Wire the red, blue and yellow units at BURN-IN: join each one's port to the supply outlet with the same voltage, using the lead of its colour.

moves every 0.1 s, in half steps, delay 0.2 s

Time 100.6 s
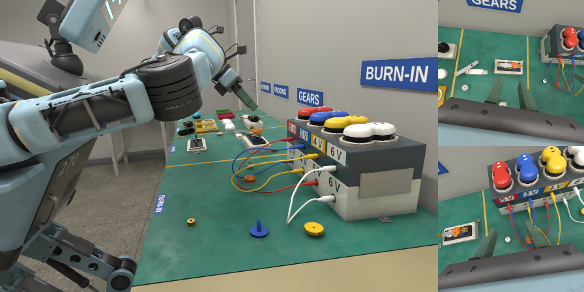C517 R524529443563577504507499400060e479506367 L506505516554584496493500400031e421500552

hold
hold
hold
hold
hold
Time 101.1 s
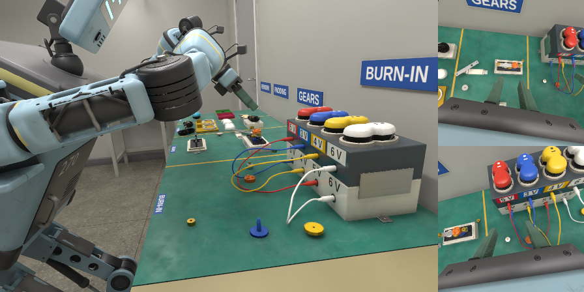C517 R524529443563577504507499400060e479506367 L506505516554584496493500400031e421500552

done
